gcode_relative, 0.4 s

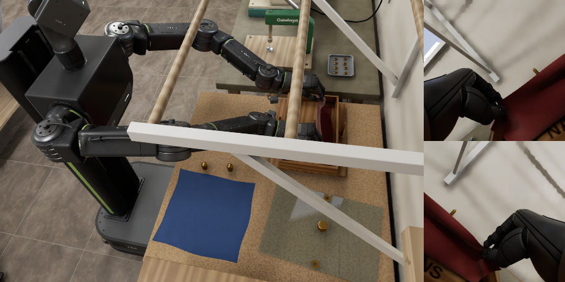R 750 41 96, 67 1 -74, 74 0 67, 0, tips 13 26 104, 20 36 103, 4 34 102, -8 36 47, -18 35 43. L 749 228 96, 67 0 -74, -74 0 -67, 0, tips 15 -28 104, 19 -39 104, 5 -36 104, -9 -36 47, -18 -35 43. Base. Camera 665 -599 937, -23 56 -79, 97 23 -12

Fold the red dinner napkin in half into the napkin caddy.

T1 G91 G1 X-34.9 Y-0.8 Z-24.8 A0.0 B6.4 C0.0 S0.0
T2 G91 G1 X-34.8 Y-0.4 Z-25.6 A-0.2 B6.7 C0.2 S0.0
